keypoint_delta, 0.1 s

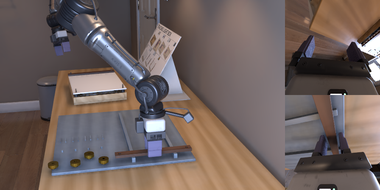R 18 486 992, 0 100 0, 17 0 -99, 36. L -435 408 2026, 20 94 -28, 55 -34 -76, 94. Base. Camera 521, -1 31 95, 100 3 0

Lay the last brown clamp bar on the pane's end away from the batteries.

R500500500507500465495500535 L500500500
